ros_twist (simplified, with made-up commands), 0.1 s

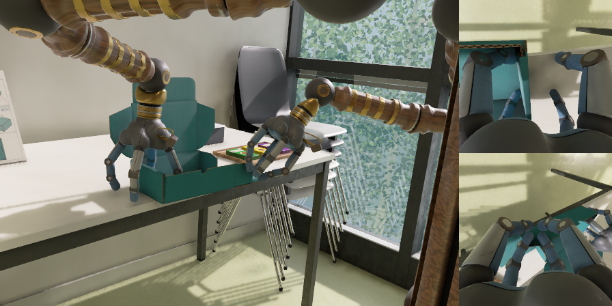R 529 -180 792, 27 55 -79, 67 48 56, 19, tips 0 -20 179, 19 0 178, 0 19 178, -19 0 178. L 661 112 765, 2 9 -100, -65 76 6, 114, tips 0 65 179, 63 -1 178, -2 -68 179, -64 0 179. Base. Camera -200 715 1128, 66 -71 -24, -72 -69 6

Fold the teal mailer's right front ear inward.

right_twist: {linear: {x: 0.100, y: -0.042, z: 0.006}, angular: {x: 0.00, y: 0.00, z: 0.00}}
right_gripper: {position: 0.020}
right_thumb: {thumb_x: 0.000, thumb_y: 0.000, thumb_z: 0.000}
right_index: {index_x: 0.000, index_y: 0.000, index_z: 0.000}
right_middle: {middle_x: 0.000, middle_y: 0.000, middle_z: 0.000}
right_ring: {ring_x: 0.000, ring_y: 0.000, ring_z: 0.000}
left_twist: {linear: {x: 0.000, y: 0.000, z: 0.000}, angular: {x: 0.00, y: 0.00, z: 0.00}}
left_gripper: {position: 0.123}
left_thumb: {thumb_x: 0.000, thumb_y: 0.000, thumb_z: 0.000}
left_index: {index_x: 0.012, index_y: 0.012, index_z: 0.000}
left_middle: {middle_x: 0.000, middle_y: 0.000, middle_z: 0.000}
left_ring: {ring_x: 0.000, ring_y: 0.000, ring_z: 0.000}
cmd_vel: {linear: {x: 0.000, y: 0.000}, angular: {z: 0.00}}
